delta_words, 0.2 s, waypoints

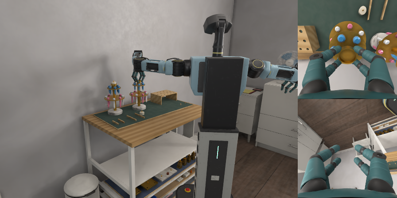R 1071 390 1585, -15 91 39, -93 0 -36, 34, tips 18 -25 131, 19 25 131, -19 25 131, -19 -25 131. L -88 346 1760, 0 100 0, -76 0 -65, 26, tips 19 21 130, 19 -21 130, -19 -21 130, -19 21 130. Base. Camera 606, 0 28 96, 100 0 0

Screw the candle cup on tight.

R right 1 tipaway 0 close 1t500500500i500500500m500500500r500500500 L right 0 cw 38 tipleft 1 close 16t499490497i501520492m501518493r500480492 B500500499
